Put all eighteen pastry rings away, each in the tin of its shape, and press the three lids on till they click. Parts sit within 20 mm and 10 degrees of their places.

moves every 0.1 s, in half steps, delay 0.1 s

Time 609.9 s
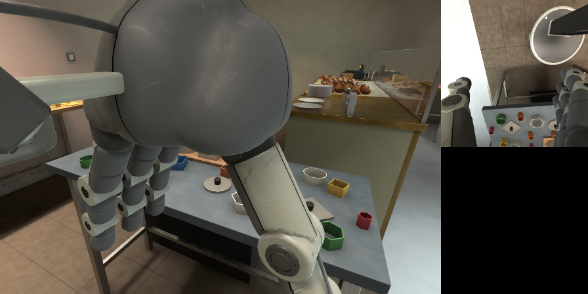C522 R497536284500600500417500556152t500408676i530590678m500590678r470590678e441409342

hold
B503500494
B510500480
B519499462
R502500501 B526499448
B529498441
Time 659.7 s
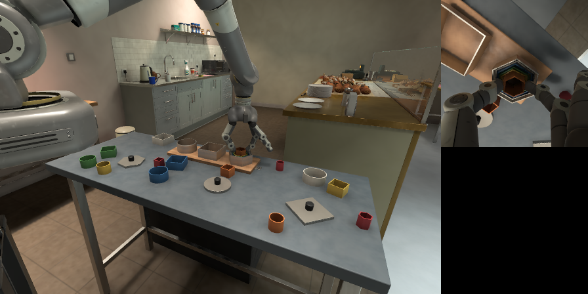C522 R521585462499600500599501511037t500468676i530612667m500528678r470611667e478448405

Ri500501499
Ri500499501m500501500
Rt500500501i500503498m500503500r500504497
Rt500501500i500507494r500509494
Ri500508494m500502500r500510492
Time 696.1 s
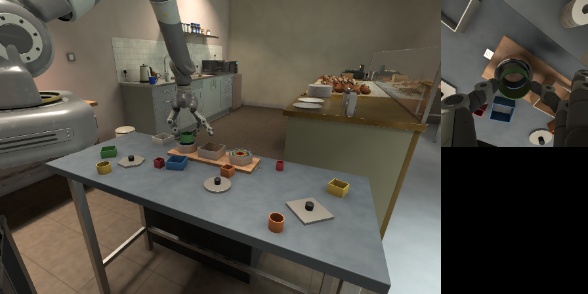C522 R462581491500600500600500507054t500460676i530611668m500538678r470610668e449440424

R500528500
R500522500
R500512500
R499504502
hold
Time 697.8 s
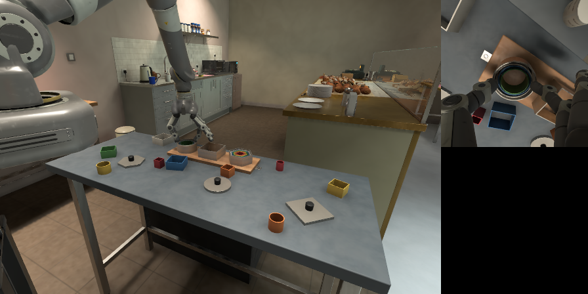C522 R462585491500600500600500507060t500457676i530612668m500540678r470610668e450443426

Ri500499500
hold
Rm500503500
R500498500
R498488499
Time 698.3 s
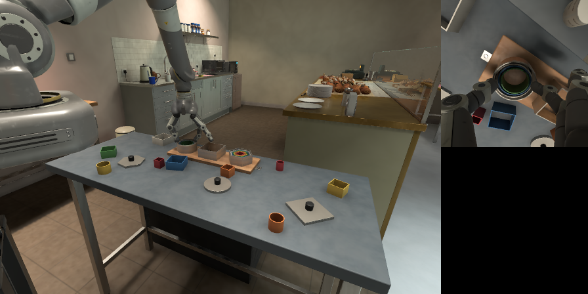C522 R462585491500600500600500507061t500457676i530605672m500541678r470610668e450443426

R493476496i500506496
R471470479i500512492m500500501r500506496
R443472460i500510493m500499500r500510493
R423482450i500514490r500511492
R414494446i500509493m500499500r500509493
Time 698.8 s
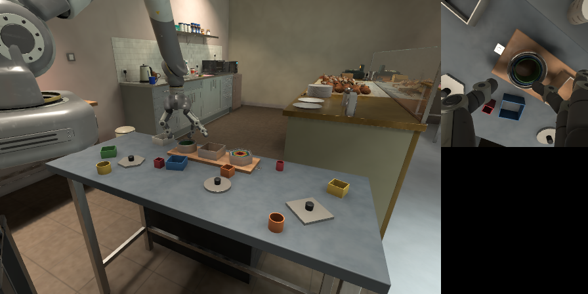C522 R451579484501600501600499507062t500457676i530614666m500542678r470619662e443433421

R409500442i500509492
R409500440i500506495r500503497
R411500441
R411500443i500505496r500501499e455476489
R409500442498500501500i500503497
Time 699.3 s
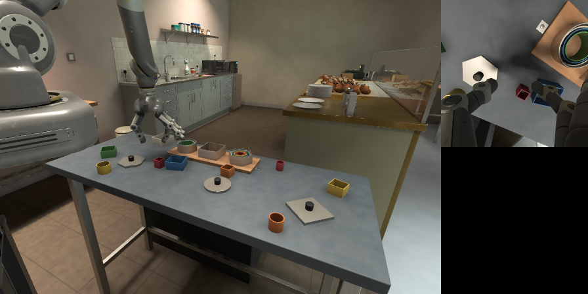C522 R426579468501600501600499507062t500457676i530623658m500542678r470624657e429424418

R411502441i500501499
R411504441
R411506443
R412512443
R416518444
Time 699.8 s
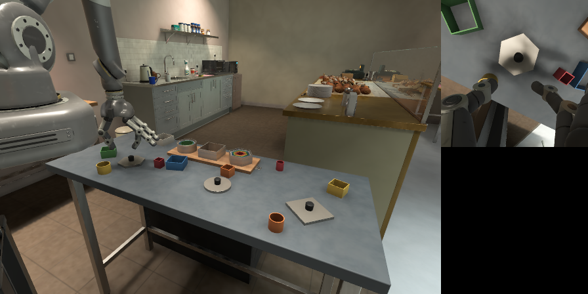C522 R401581452500600500600500507062t500457676i530625657m500542678r470624657e411420416

R432526455
R451532469
R474530482
R490522493
R497512497
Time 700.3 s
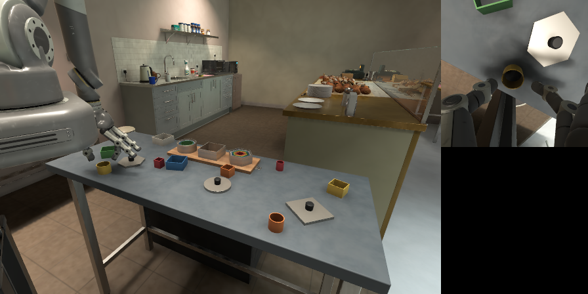C522 R389588444500600500600500507062t500457676i530625657m500542678r470624657e399424419

R500502500
hold
hold
R500508500t500502500m500497500
R499516502t500503500i500498502m500495499r500498502
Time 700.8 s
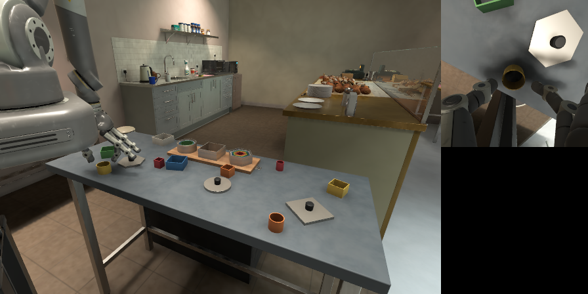C522 R389589444500600500600500507061t500457676i530625657m500541678r470624657e399424420

R499522502t500502500i500500499m500497500r500501500
R500522500t500503500i500499501m500496500r500499501
R501518498t500501500i500501499m500500501r500501499
R501510498i500504496m500501500
R500504500i500503497r500503497
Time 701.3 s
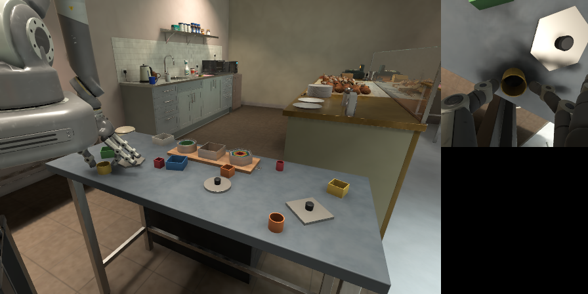C522 R389594444500600500600500507055t500460676i530623659m500538678r470622659e397428424

Rm500501500
Ri500503497
hold
Rt500504500i500502498m500496500r500503497
Rt500505500m500495500
Rm500495500
Rt500505500i500503497m500495500r500503497
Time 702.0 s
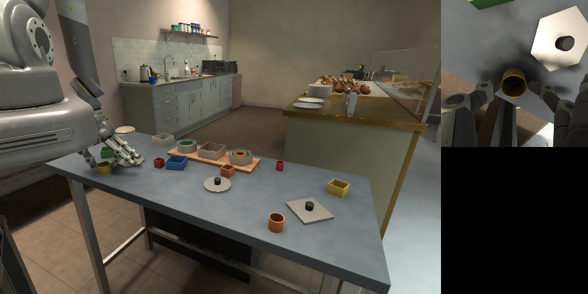C522 R389594444500600500600500507048t500463676i530621660m500535678r470622660e397429424

Rt500501500m500499500
Rt500503500i500502498m500495499r500502498
R500498500i500499500r500499500
R500488500i500498501m500494499r500498502
R502474499t500503499i500499501r500498501
R506448502i500501499
R514430508t500504499r500501499
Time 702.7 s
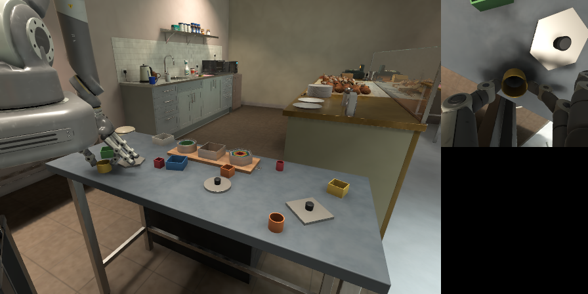C522 R389590444500600500600500507045t500464676i530615665m500533678r470615665e399424419

R537428523e563454454
R562440539i500498501r500504497
R579460552i500496503
R584478556
R586490556i500495503r500502498
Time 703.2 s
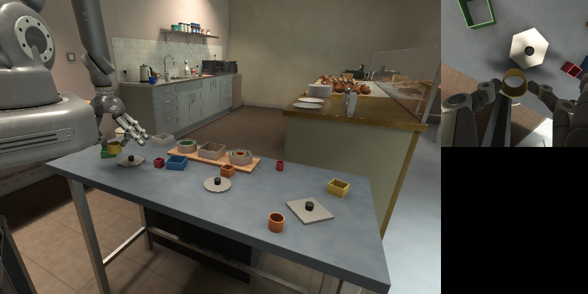C522 R404574454500600500600500507045t500465676i530614665m500533678r470615665e417417412

R588496555
R590500556
R588500557
R588500557
R588500555e555528512
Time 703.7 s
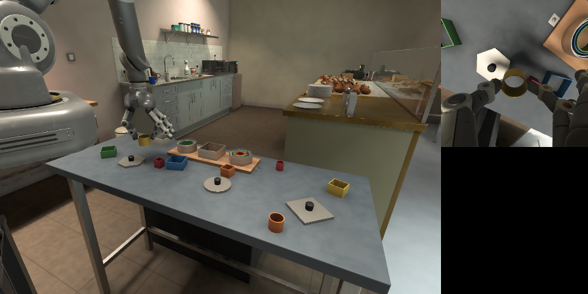C522 R428574469500600499600500507045t500465676i530610668m500533678r470612668e431422416

R588500555
R588500557
R586502556
R581506551
R569512541
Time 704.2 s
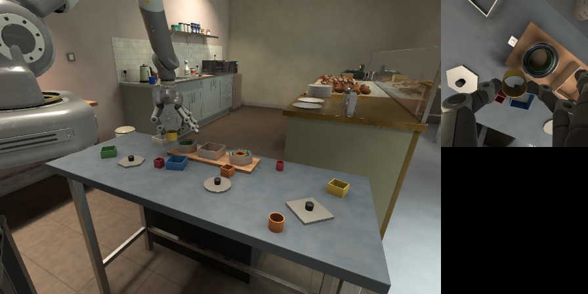C522 R452574484500600499600500507045t500465676i530610668m500533678r470611668e445432420

R553516532
R533518522
R514516510
R503508503
R500502500
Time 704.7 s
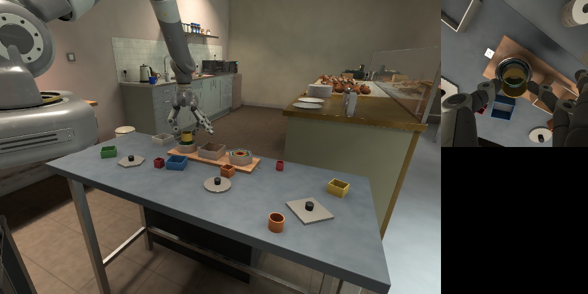C522 R463578491500600499600500507045t500465676i530610668m500533678r470611668e449439423

hold
R500500500502500501500
hold
hold
R498508499
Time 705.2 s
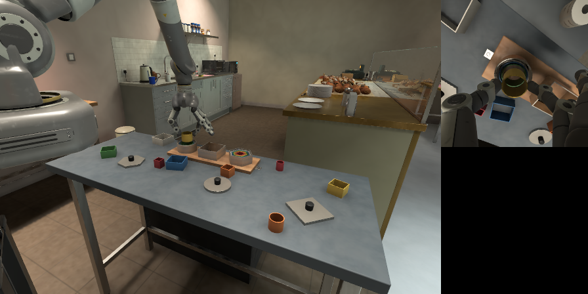C522 R463578491500600500600500507045t500465676i530610668m500533678r470611668e449439423

R496518501498500499500
R498526501
R500526500
R501520498
R500510500
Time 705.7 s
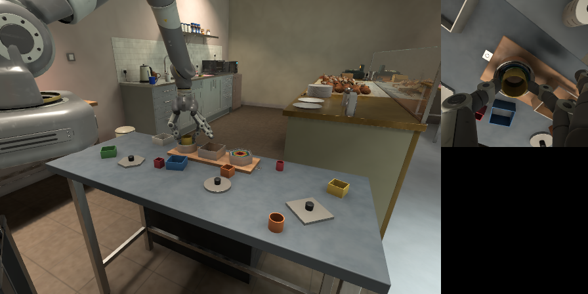C522 R462584491500600499600500507045t500465676i530610668m500533678r470611668e449442426

R500504500
hold
hold
hold
Rt500502500m500498500r500503498
Rt500499500m500499500r500501500
